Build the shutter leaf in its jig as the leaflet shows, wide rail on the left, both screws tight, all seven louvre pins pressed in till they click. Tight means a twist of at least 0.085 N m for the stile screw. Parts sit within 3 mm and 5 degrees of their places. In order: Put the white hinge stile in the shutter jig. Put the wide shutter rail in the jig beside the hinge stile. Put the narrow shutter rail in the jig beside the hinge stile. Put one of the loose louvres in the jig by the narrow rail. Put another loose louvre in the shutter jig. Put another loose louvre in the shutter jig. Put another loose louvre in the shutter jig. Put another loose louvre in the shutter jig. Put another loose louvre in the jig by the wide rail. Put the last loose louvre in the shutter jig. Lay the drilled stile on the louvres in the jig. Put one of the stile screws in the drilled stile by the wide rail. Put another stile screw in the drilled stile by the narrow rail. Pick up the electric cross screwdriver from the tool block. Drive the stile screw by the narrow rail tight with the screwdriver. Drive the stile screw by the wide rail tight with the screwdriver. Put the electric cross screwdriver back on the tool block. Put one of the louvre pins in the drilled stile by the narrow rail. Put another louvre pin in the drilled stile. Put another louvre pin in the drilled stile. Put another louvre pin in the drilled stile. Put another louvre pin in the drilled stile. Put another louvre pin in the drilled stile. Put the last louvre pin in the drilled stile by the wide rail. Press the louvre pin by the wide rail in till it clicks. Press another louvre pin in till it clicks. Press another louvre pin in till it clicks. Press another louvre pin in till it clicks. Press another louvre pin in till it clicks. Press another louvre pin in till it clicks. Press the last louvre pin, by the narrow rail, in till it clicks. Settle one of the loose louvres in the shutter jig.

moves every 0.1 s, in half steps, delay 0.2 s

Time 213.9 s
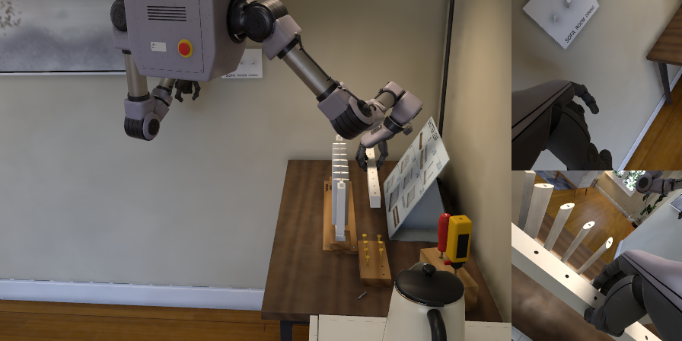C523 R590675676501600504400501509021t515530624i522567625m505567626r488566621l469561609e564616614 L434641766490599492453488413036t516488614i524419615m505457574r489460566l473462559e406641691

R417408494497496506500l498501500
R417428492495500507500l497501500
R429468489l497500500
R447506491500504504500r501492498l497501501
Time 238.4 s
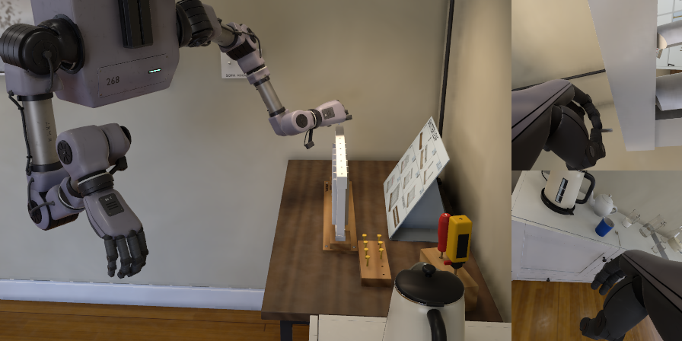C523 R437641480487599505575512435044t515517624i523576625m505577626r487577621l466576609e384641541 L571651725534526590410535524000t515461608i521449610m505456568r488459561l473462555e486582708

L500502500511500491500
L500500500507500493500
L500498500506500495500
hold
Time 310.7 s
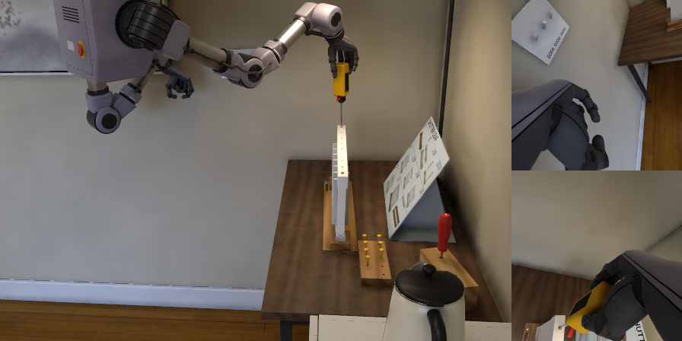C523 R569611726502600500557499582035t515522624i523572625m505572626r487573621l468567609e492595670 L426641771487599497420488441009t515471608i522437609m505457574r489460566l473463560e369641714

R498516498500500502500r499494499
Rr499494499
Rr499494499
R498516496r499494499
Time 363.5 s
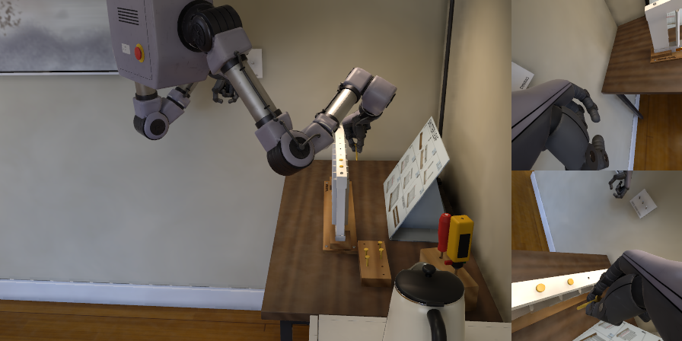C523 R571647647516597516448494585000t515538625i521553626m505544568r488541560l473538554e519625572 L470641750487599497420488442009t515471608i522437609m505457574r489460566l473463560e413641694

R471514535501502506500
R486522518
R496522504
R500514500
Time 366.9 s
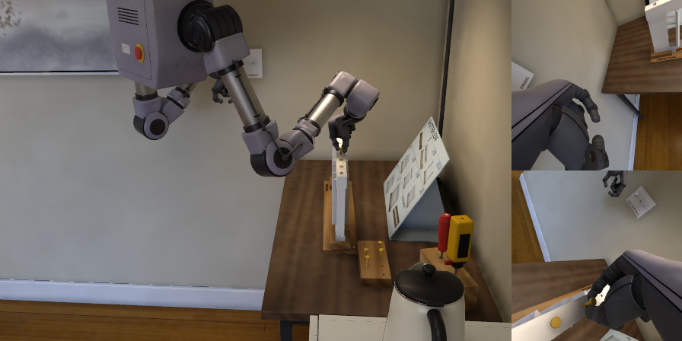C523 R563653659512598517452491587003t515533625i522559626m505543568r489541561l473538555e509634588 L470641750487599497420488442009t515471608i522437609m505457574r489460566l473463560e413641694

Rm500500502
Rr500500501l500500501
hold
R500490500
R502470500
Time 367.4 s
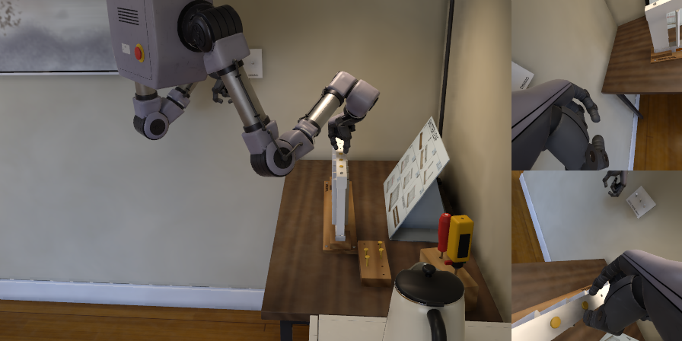C523 R563653659512598517452491587011t515528625i522565626m505543574r489540566l473537559e509634588 L470641750487599497420488442009t515471608i522437609m505457574r489460566l473463560e413641694

R513460487498498500500
R531466467496494500500
R547494443494492501500
R557526426492494503500
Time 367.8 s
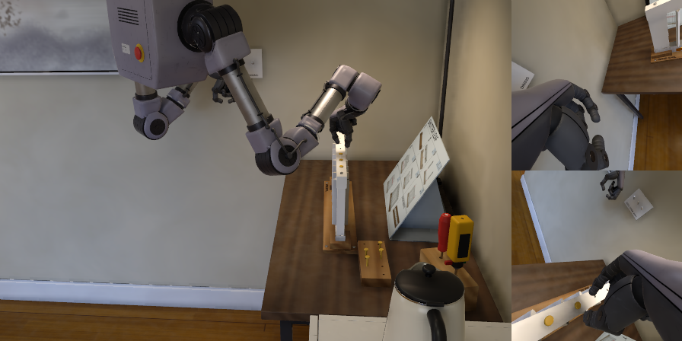C523 R564648657512598516451492587011t515528625i522565626m505543574r489540566l473537559e512633587 L470641750487599497420488442009t515471608i522437609m505457574r489460566l473463560e413641694

R556554416492496505500
R549572411493496507500
R535582412497498506500
R526588415501500506500
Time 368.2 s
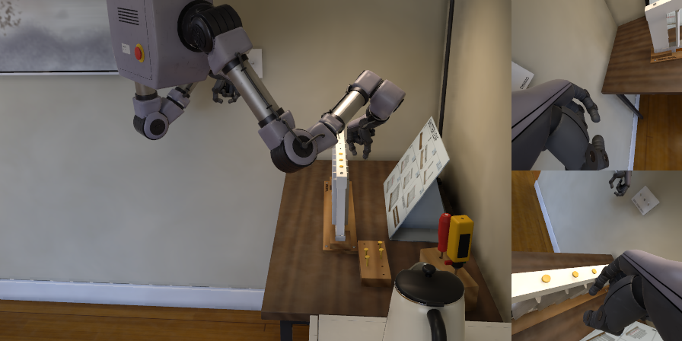C523 R576654641509599511447495585011t515528625i522565626m505543574r489540566l473537559e522625574 L470641750487599497420488442009t515471608i522437609m505457574r489460566l473463559e413641694

R520590416502500502500
R516592416504502500500
R512590416506504497500
R512588418506506495500
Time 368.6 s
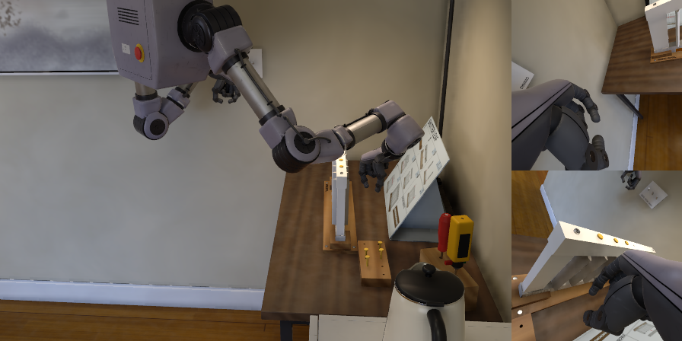C523 R581673623505599512447493584011t515528625i522565626m505543574r489540566l473537559e522620565 L470641750487599497420488442009t515471608i522437609m505457574r489460566l473463560e413641694

R509576429505506493500
R506562441503506494500
R504544455501504494500
R503530472500504496500
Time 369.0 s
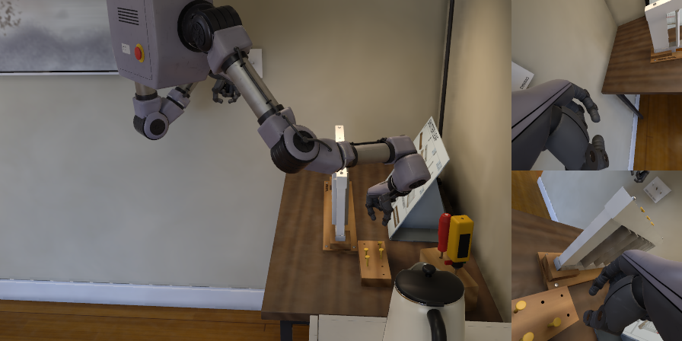C523 R584691607509598516450490586011t515528625i522565626m505543574r489540566l473537559e521619561 L470641750487599497420488442009t515471608i522437609m505457574r489460566l473463560e413641694

R502518482500502496500
R501510490
R501506494
hold
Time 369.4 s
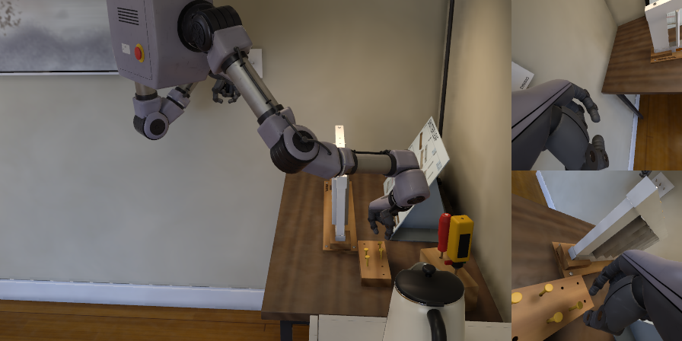C523 R584696601512598517452491587011t515528625i522565626m505543574r489540566l473537559e521619561 L470641750487599497420488442009t515471608i522437609m505457574r489460566l473463560e413641694

hold
hold
R498516504500502500500
R497530506
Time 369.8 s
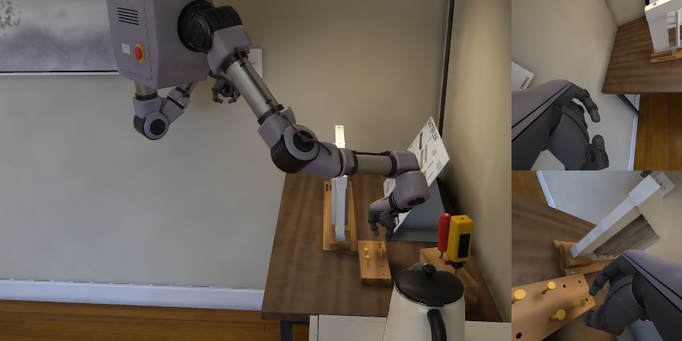C523 R585697601512598517452491587011t515528625i522565626m505543574r489540566l473537559e521619561 L470641750487599497420488442009t515471608i522437609m505457574r489460566l473463560e413641694

R495538507
R496536504
R496530502
R496522504
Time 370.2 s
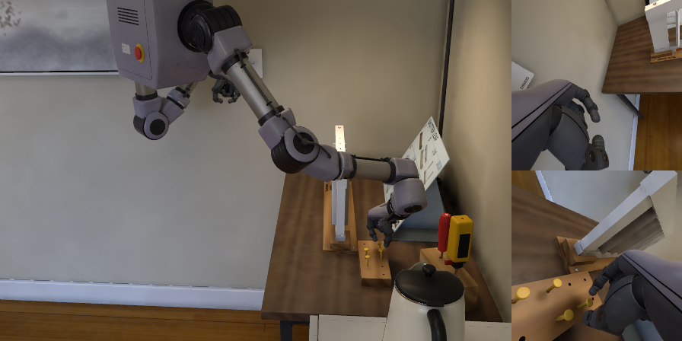C523 R584703602512598517452491587011t515528625i522565626m505543574r489540566l473537559e522621565 L470641750487599497420488442009t515471608i522437609m505457574r489460566l473463560e413641694

hold
R500502500
hold
hold
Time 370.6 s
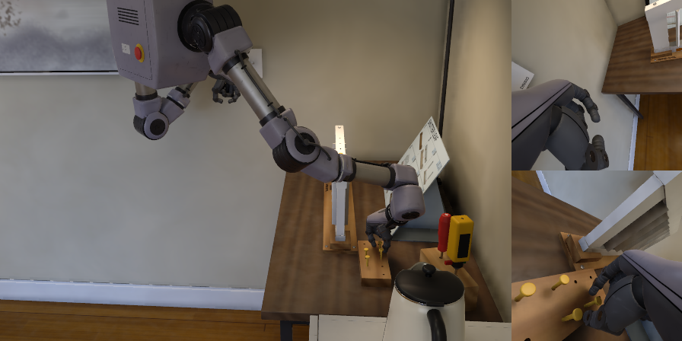C523 R583707602512598517452491587011t515528625i522565626m505543574r489540566l473537559e523622569 L470641750487599497420488442009t515471608i522437609m505457574r489460566l473463560e413641694

Rt501503500i500497500
Rt500506500i499494500
Rt500506500i499494500
Rt500506500i499493500
Rt500506500i499493500
Rt500506499i499493499
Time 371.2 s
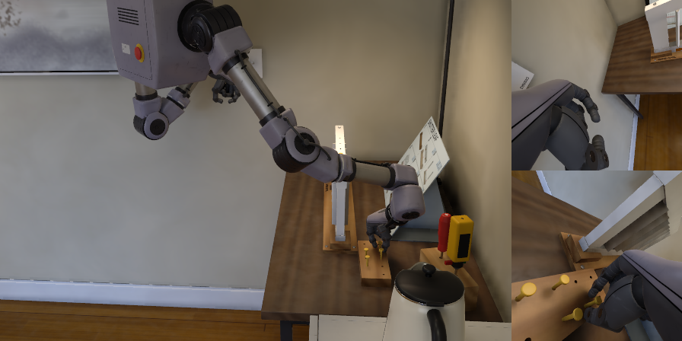C523 R583707602512598517452491587004t515533625i522560626m505543574r489540566l473537559e523622569 L470641750487599497420488442009t515471608i522437609m505457574r489460566l473463560e413641694

Rt500506499i499493499
Rt501503499i500496499
Rt501506498i499493497m500500498r500500498l500500498
Rm500500497r500500497
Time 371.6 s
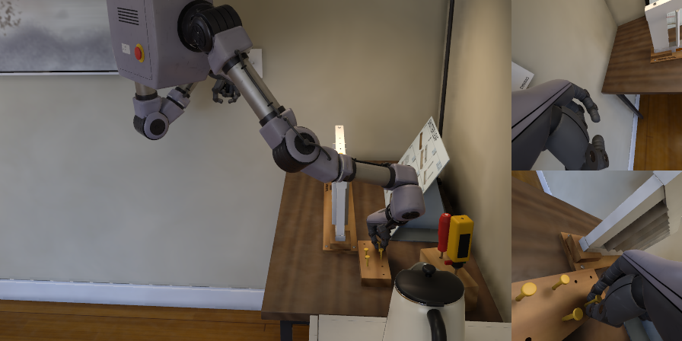C523 R583707602512598517452491587000t515538625i521554626m505543574r489540566l473537559e523622569 L470641750487599497420488442009t515471608i522437609m505457574r489460566l473463560e413641694

Rt501508498i499493498m500500497l500500497
R500494500m500500497r500500497
R500486500i499492497m500500497r500500497l500500498
R500478500t503508498m500500497l500501498
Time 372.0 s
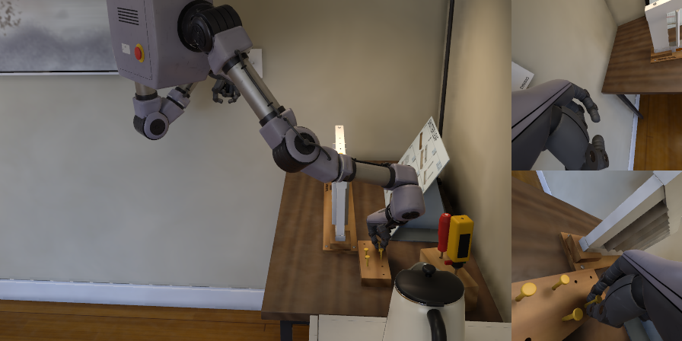C523 R583707602512598517452491587000t514538624i521552626m505543571r489540563l473538557e523622569 L470641750487599497420488442009t515471608i522437609m505457574r489460566l473463560e413641694

R502472500i500494497m500500497r500501497
R502468498m500500497l500501498
R500470498t503505498i500495498l500501499
R500480500m500501500r500501500
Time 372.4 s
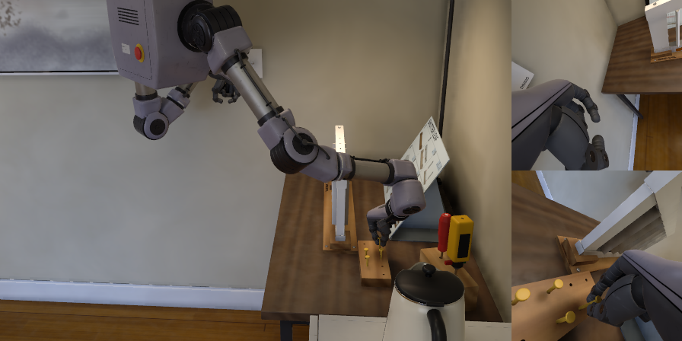C523 R583703602512598516452491587000t514538625i521552626m505544568r489540560l473538554e521621565 L470641750487599497420488442009t515471608i522437609m505457574r489460566l473463560e413641694

Rm500500502r500500501l500500501
Rt502506499
hold
R498498504
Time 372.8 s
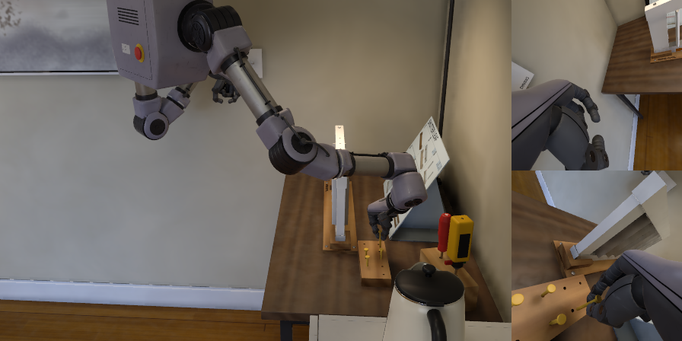C523 R584698602512598516452491587000t515538624i521552626m505544567r488541559l473539554e520620561 L470641750487599497420488442009t515471608i522437609m505457574r489460566l473463560e413641694

R498482522500496502500
R496462545500494504500
R496442565498492504500
R494430577498492504500
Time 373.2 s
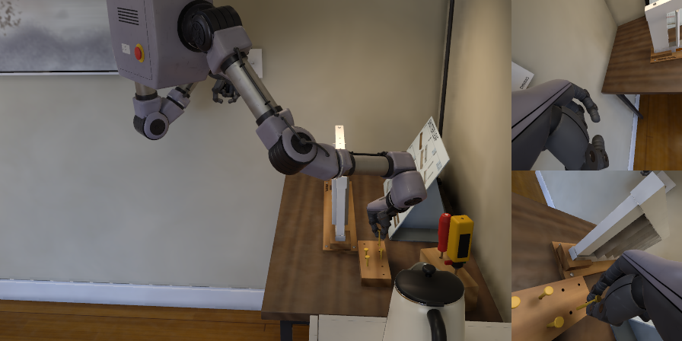C523 R583697604512598517452491587000t515538625i521552626m505544568r488541560l473539554e520620561 L470641750487599497420488442009t515471608i522437609m505457574r489460566l473463560e413641694

R490422585498492502500
R489416590498492500500
R487412594498494498500
R485408596500496496500
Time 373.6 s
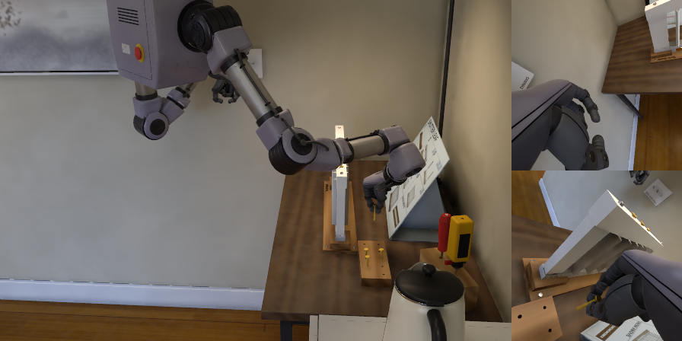C523 R582683619508598516447491584000t515538625i521552626m505544568r488541560l473539554e520621564 L470641750487599497420488442009t515471608i522437609m505457574r489460566l473463560e413641694

R483410592499498494500
R481412590499500494500
R475414595502502496500
R468418598504504498500
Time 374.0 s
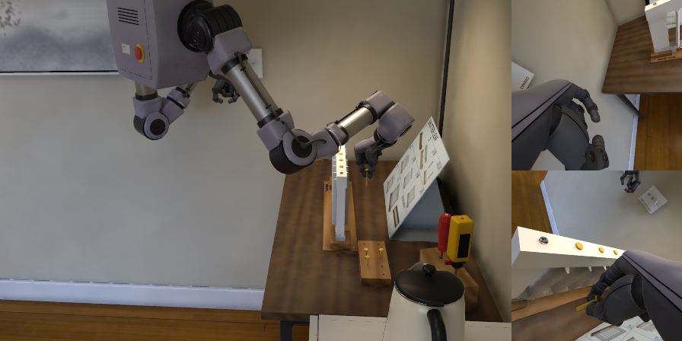C523 R579664639511598515444494582000t515538625i521552626m505544568r488541560l473539554e521625573 L470641750487599497420488442009t515471608i522437609m505457574r489460566l473463560e413641694

R461430592506506499500
R457444589506508501500
R457474577502510504500
R462500562500510504500
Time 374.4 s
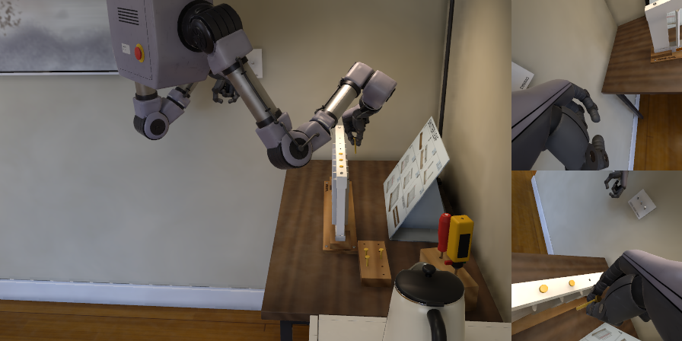C523 R572646659514598517446493584000t515538625i521552626m505544568r488541560l473539554e519630591 L470641750487599497420488442009t515471608i522437609m505457574r489460566l473463560e413641694

R476518537500506504500
R489524513
R498520502
R500514500
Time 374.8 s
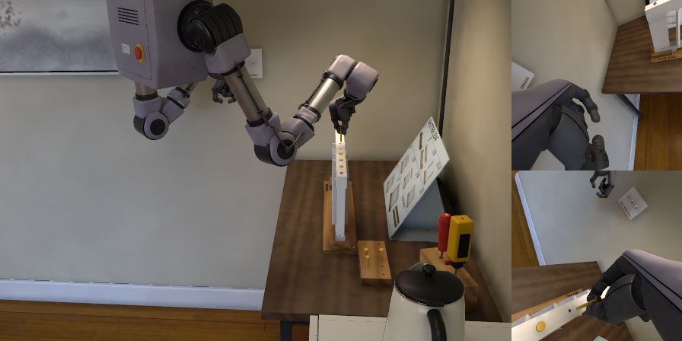C523 R564644672512598517452491587000t515538625i521552626m505544568r488541560l473539554e511634607 L470641750487599497420488442009t515471608i522437609m505457574r489460566l473463560e413641694

hold
hold
R500500500
hold
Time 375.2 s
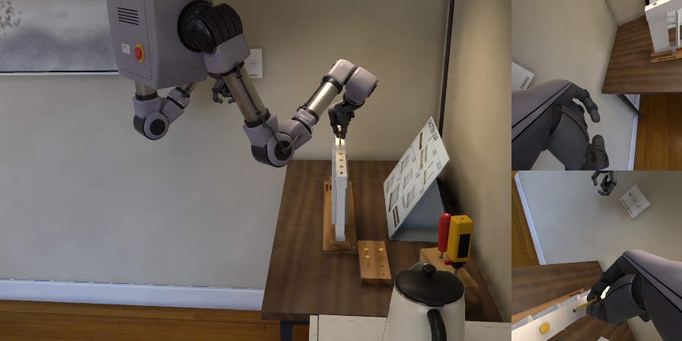C523 R564648672512598517452491587000t515538625i521552626m505544568r488541560l473539554e510634607 L470641750487599497420488442009t515471608i522437609m505457574r489460566l473463560e413641694

hold
R500504500
R502508500
R502510500
R500508500
R500508500
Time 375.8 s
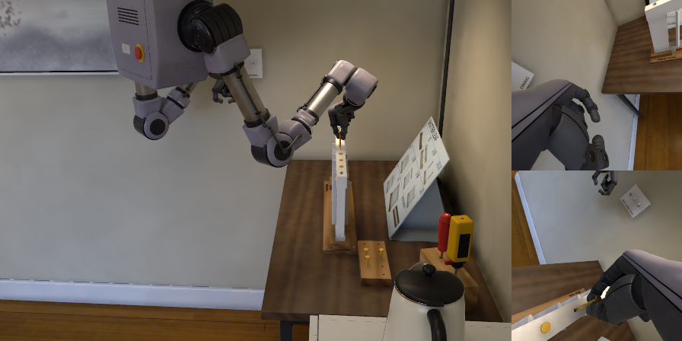C523 R564648672512598517452491587000t515538625i521552626m505544568r488541560l473539554e510634607 L470641750487599497420488442009t515471608i522437609m505457574r489460566l473463560e413641694

R500508500
R500510498
R500510498
R500510500
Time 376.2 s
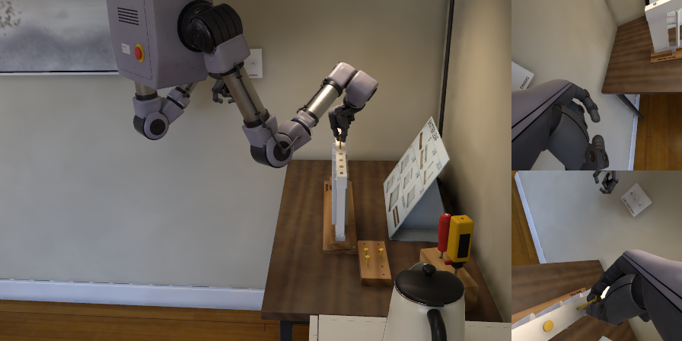C523 R564650672512598517452491587000t515538625i521552626m505544568r488541560l473539554e509634607 L470641750487599497420488442009t515471608i522437609m505457574r489460566l473463560e413641694

R502510500
R500510500
R500506500
R500504500
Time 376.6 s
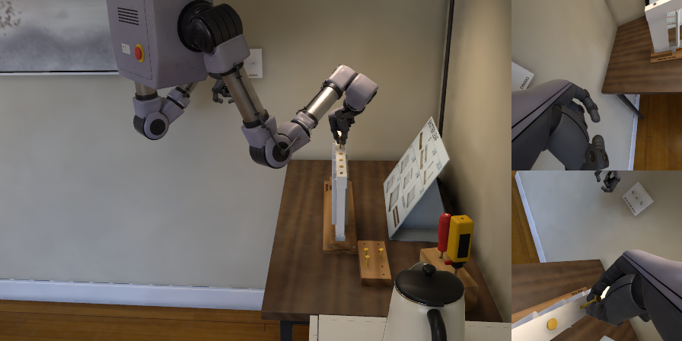C523 R564652672512598517452491587000t515538625i521553626m505544568r488541560l473539554e508635607 L470641750487599497420488442009t515471608i522437609m505457574r489460566l473463560e413641694

hold
hold
hold
Rt501503499i500498499
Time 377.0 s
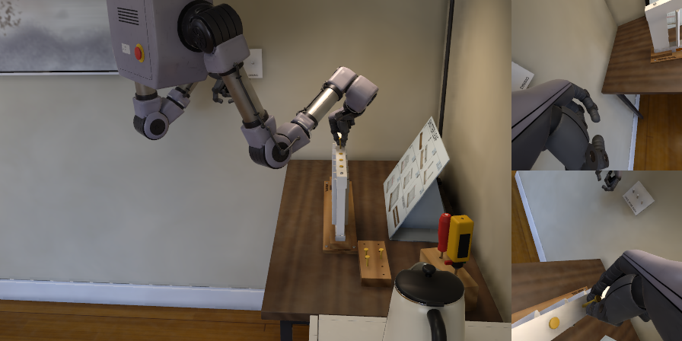C523 R564653672512598517452491587000t515538625i521553626m505544568r488541560l473539554e508635607 L470641750487599497420488442009t515471608i522437609m505457574r489460566l473463560e413641694

Rt500501500i500499500
Rt500499500i500501500
Rt500499500
Rt500499500i500501500
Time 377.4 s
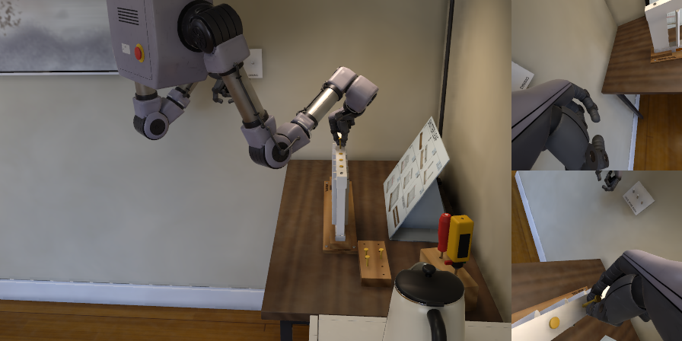C523 R564653672512598517452491587000t515538625i521554626m505544568r488541560l473539554e508635607 L470641750487599497420488442009t515471608i522437609m505457574r489460566l473463560e413641694

Rt500499500i500501500
Rt501495500i501505500
Rt501493500i501508500m500500503r500499503l500499502
Rt501492500i501510500m500500505r500499505l500499504
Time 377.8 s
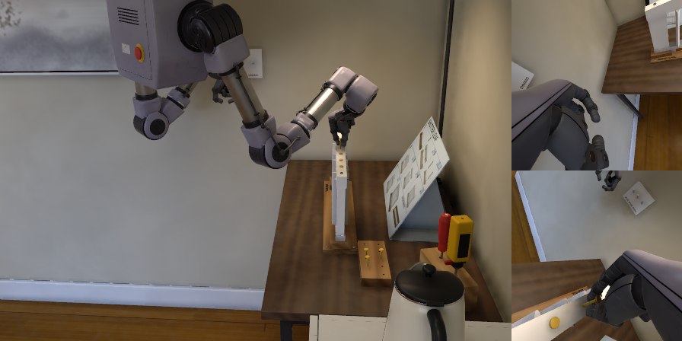C523 R564653672512598517452491587000t514537625i521555626m505544568r488541560l473539554e508635607 L470641750487599497420488442009t515471608i522437609m505457574r489460566l473463559e413641694

Rm500500505
Ri500503500r500500503l500500503
Rm500500502r500500502
hold
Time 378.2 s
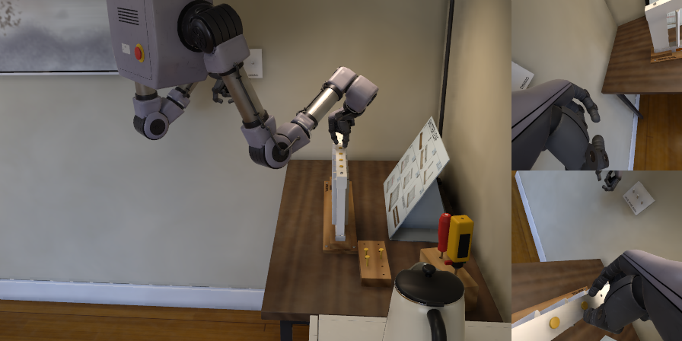C523 R564653672512598517452491587010t515529625i522564626m505543572r489540564l473538558e508635607 L470641750487599497420488442009t515471608i522437609m505457574r489460566l473463560e413641694

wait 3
R500488500
R500468498
R510458483500498500500
R526464457500494498500
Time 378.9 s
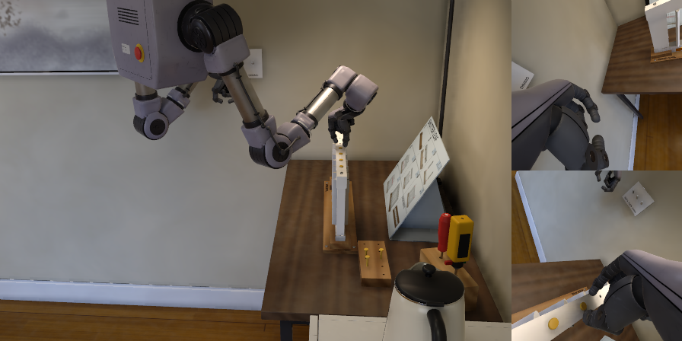C523 R564652672512598517452491587011t515528625i522565626m505543574r489540566l473538559e508635607 L470641750487599497420488442009t515471608i522437609m505457574r489460566l473463560e413641694

R539484430496492500500
R545516411494492503500
R544542399492496505500
R540556396493498507500
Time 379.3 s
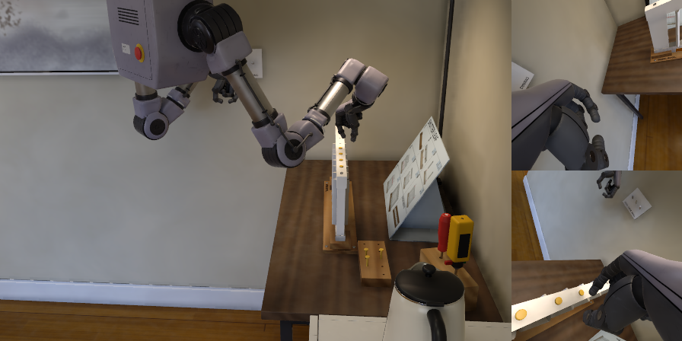C523 R570646662512598516448492585011t515528625i522565626m505543574r489540566l473538559e516632597 L470641750487599497420488442009t515471608i522437609m505457574r489460566l473463560e413641694

R530566397495500507500
R522574395497502508500
R512578396501502508500
R504580397503502506500
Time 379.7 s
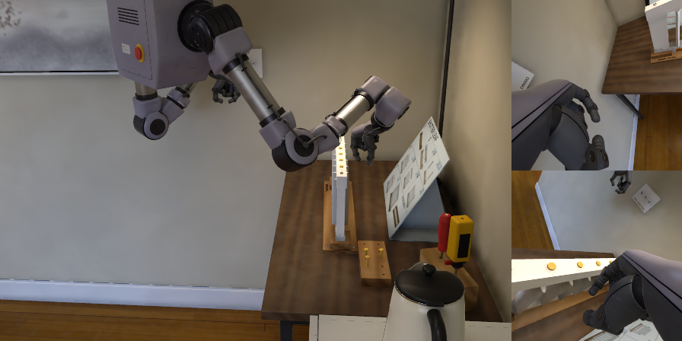C523 R578659639507599512447494585011t515528625i522565626m505543574r489540566l473538559e522625576 L470641750487599497420488442009t515471608i522437609m505457574r489460566l473463560e413641694

R498582398502502502500
R492580402504502500500
R488580403504502498500
R484576405503504494500
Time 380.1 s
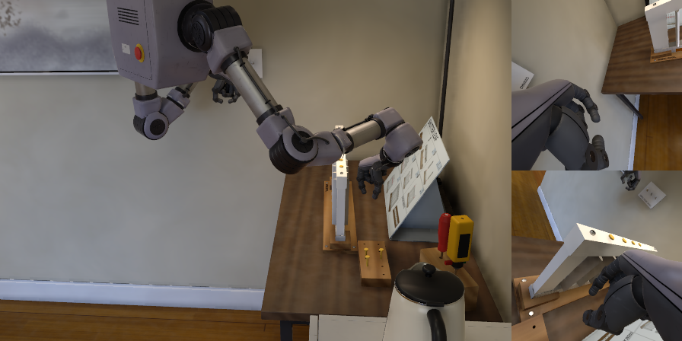C523 R578676618504599513449490585011t515528625i522565626m505543574r489540566l473538559e521619560 L470641750487599497420488442009t515471608i522437609m505457574r489460566l473463560e413641694

R481566415503504492500
R483554431503504492500
R487542449501504492500
R491528467
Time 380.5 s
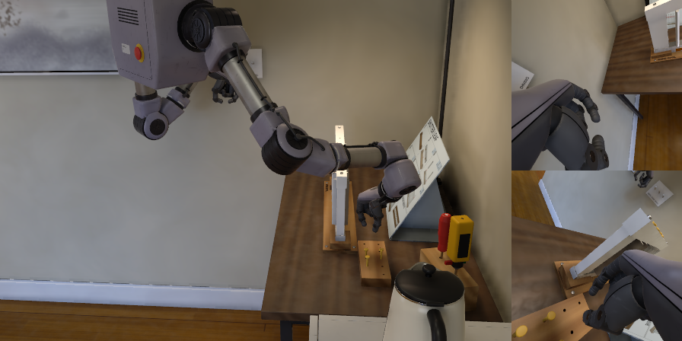C523 R575691599508598516451490586011t515528625i522565626m505543574r489540566l473538559e516615550 L470641750487599497420488442009t515471608i522437609m505457574r489460566l473463560e413641694

R494516479500502498500
R497510488
R497506494500500498500
hold
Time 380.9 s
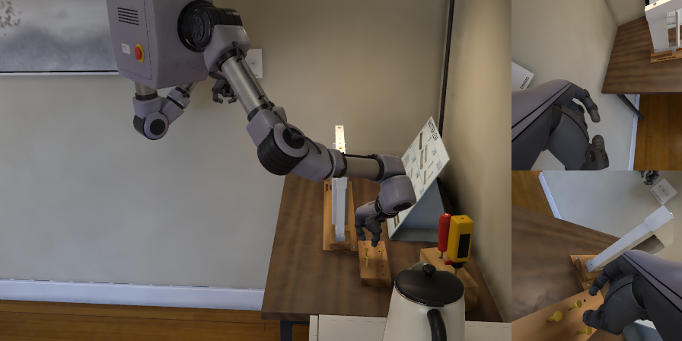C523 R574697592512598517452491587011t515528625i522565626m505543574r489540566l473538559e514613547 L470641750487599497420488442009t515471608i522437609m505457574r489460566l473463560e413641694

hold
hold
R498516502
R496532504
R495538509
